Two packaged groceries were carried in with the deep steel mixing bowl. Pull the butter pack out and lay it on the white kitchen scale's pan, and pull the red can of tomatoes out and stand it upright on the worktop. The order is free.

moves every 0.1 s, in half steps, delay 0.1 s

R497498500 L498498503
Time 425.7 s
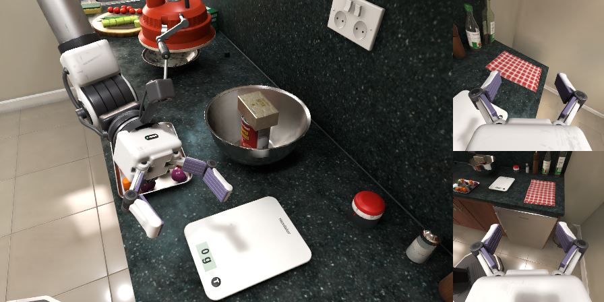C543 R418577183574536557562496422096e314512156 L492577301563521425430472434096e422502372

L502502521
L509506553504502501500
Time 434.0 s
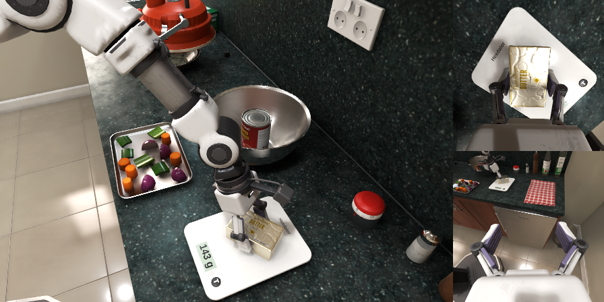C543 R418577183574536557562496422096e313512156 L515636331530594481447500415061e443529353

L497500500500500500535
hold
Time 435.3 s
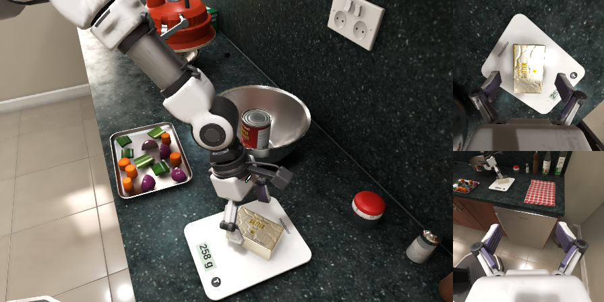C543 R418577184574536557562496422096e313512156 L513625332530593481447500415096e439521357

hold
hold
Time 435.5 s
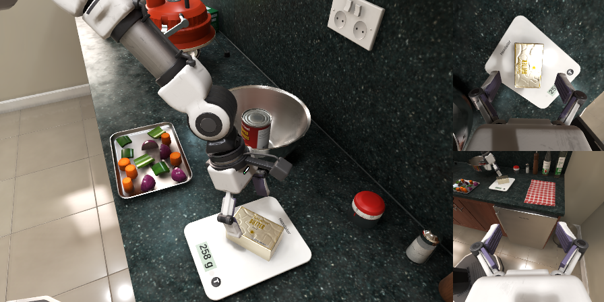C543 R418577184574536557562496422096e313512156 L512622332530594481447500415096e438519358

L500468520
L499438543498498499500
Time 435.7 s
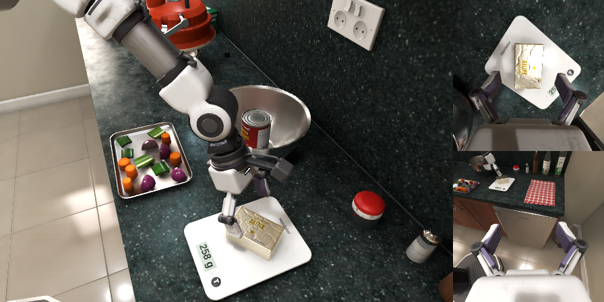C543 R419577183574536557562496422096e314512156 L513623332530594481447500415096e438520357

L497424569
L497436586500496500500
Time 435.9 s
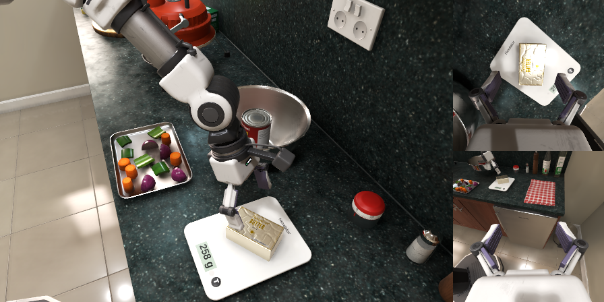C543 R419577183574536557562496422096e313512156 L513617335530593481447500415096e436517362

L502450600
L503466606502496501500
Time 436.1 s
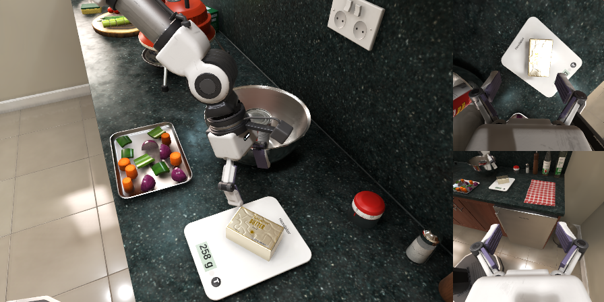C543 R418577184574536557562496422096e313512156 L512610343531593481448500415096e433514370

L502478610502496501500
L500486613502496501500
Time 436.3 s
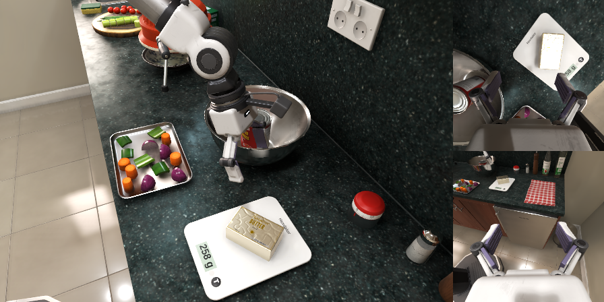C543 R418577184574536557562496422096e313512156 L513607353531593481449499414096e430514378

L502492614503496500500
L502496614501496498500
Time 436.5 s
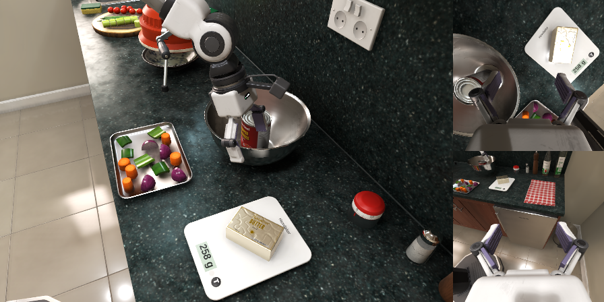C543 R419577184574536557562496422096e314512156 L513605364530593481450499414096e428516386

L502502614503496500500
L503506613502496501500
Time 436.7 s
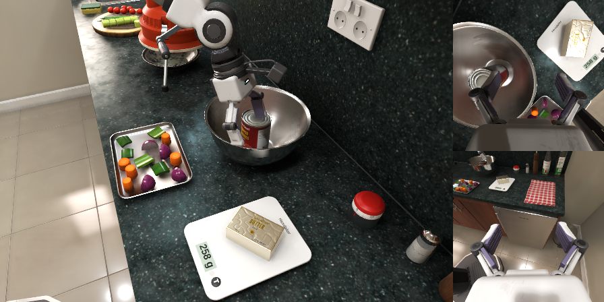C543 R418577184574536557562496422096e314512156 L514605375531593482451499413096e426519393

L505510607502496501500
L506514595
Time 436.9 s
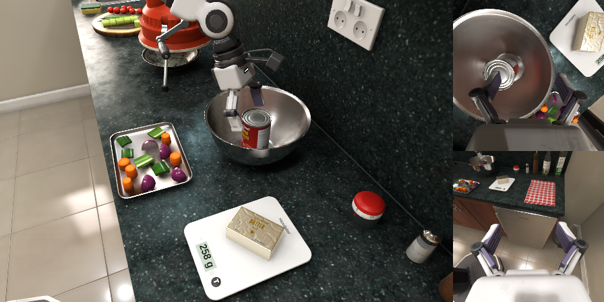C543 R418577184574536557562496422096e314512156 L514606389531593482452499412096e424525401

L506522573503498500500
L508526550
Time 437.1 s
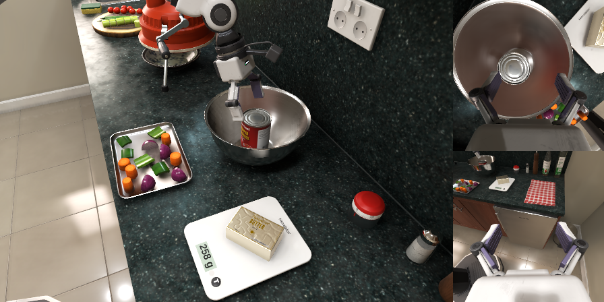C543 R419577184574536557562496422096e314512156 L515607396531593482453499412096e424527402

L507520525
L501508508
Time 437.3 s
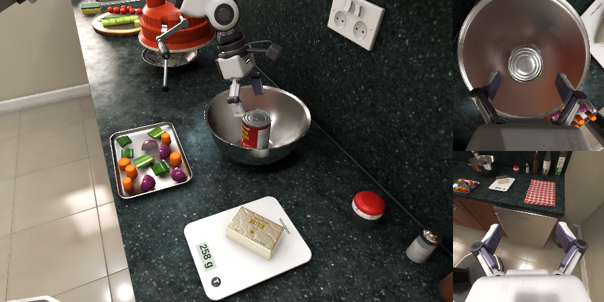C543 R419577184574536557562496422096e314512156 L516610402531593483453499412096e425530403

hold
hold
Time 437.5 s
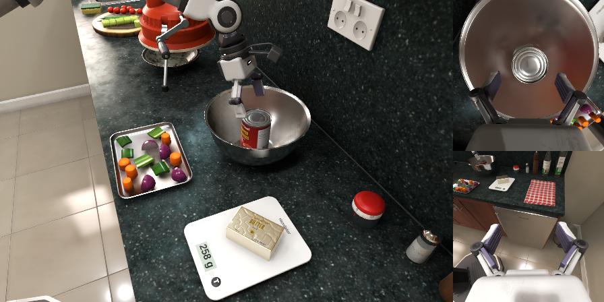C543 R419577184574537557562496422096e314512156 L517611403531594483453500412096e426531403

hold
hold
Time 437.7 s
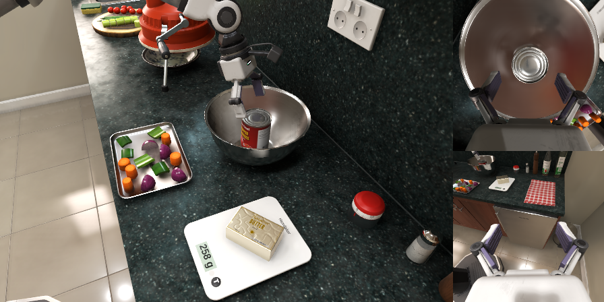C543 R419577184574536557562496422096e314512156 L516611403531594483453500412096e426531403

hold
L495496497
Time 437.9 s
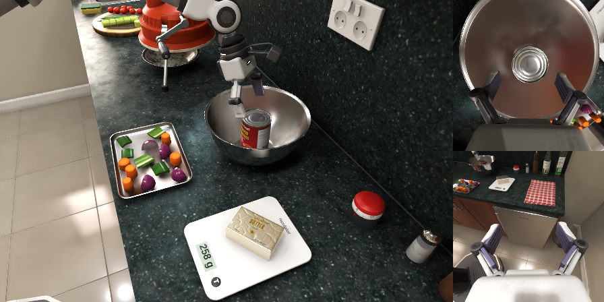C543 R419577184574536557562496422096e314512156 L516611403531594483453500412096e426531403

hold
hold
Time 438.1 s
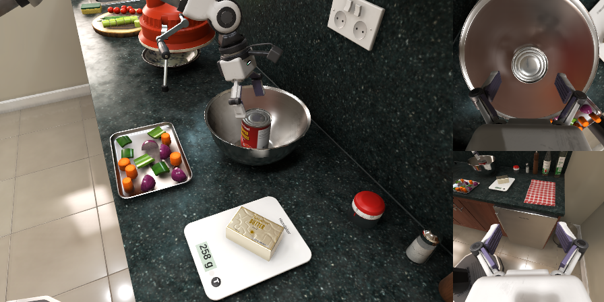C543 R419577184574537557562496422096e314512156 L516611403531594483453500412096e426531403

hold
hold
L503520495
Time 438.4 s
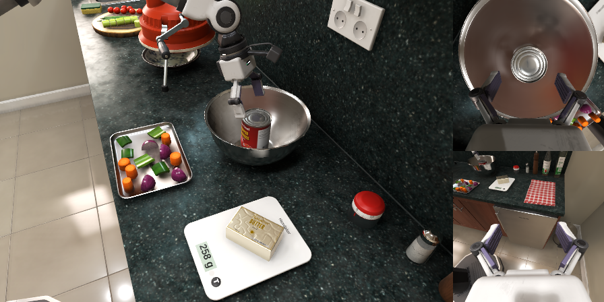C543 R418577184574536557562496422096e314512156 L516611403531594483453500412096e426531403

L511544491
L513554489
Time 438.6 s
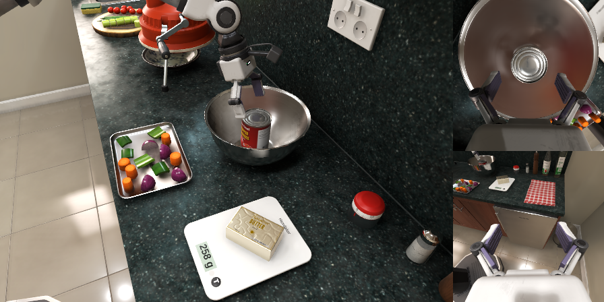C543 R418577184574536557562496422096e314512156 L517612402531594483453500412096e427532402

L511546491
L507534493
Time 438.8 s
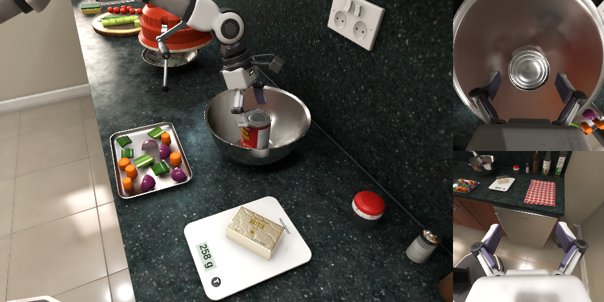C543 R419577184574537557562496422096e314512156 L518618401531594483453500412096e430535400

L503522495
L501510496
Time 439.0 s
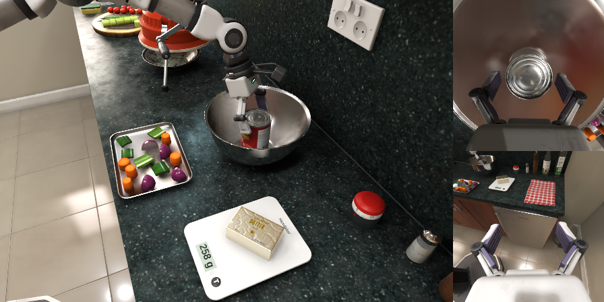C543 R419577184574537557562496422096e314512156 L520622401531594483453500412096e432537398

hold
hold
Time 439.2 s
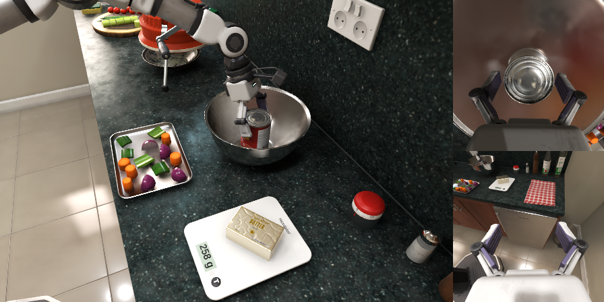C543 R419577184574537557562496422096e313512156 L520623400531594483453500412096e433538397

L497496500500500500471
hold
